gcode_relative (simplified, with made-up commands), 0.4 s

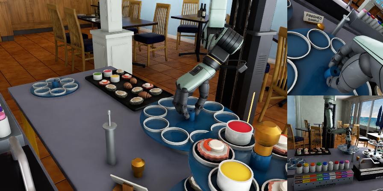R 372 383 114, 0 0 -100, 100 1 0, 20, tips 20 36 148, 31 75 150, 8 74 150, -14 51 67. Base. Camera 741 1036 517, -27 -86 -43, -96 29 1

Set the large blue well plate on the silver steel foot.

G91 G1 X0.6 Y-0.2 Z-10.0 A0.0 B0.0 C0.0 S4.7
